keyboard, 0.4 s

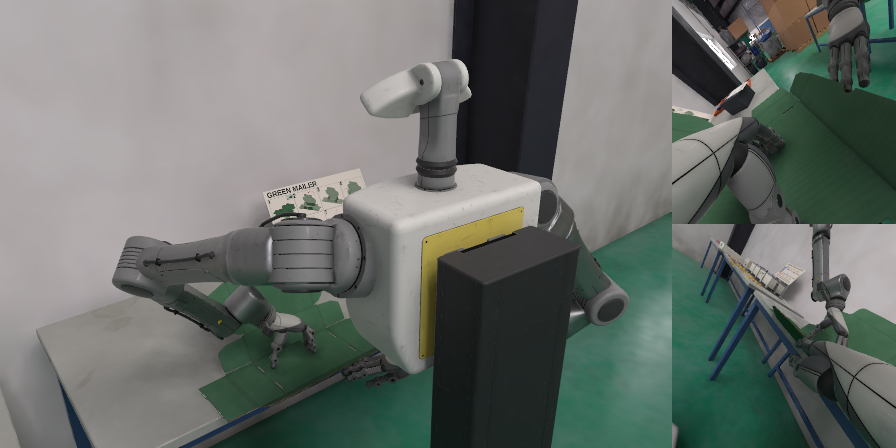R 96 946 1152, -26 96 3, -96 -26 13, 40, tips 30 104 101, 28 155 105, 5 166 110, -19 153 109. L -141 909 1271, 2 100 2, -79 3 -61, 99, tips 9 6 133, 25 -108 135, 6 -109 136, -11 -109 131. Base. Camera 1726, -1 39 92, 100 3 0

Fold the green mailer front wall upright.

R> a14 r45 w28 k2 l11 ring 0 2 -3 L> z2 middle 1 -1 -1
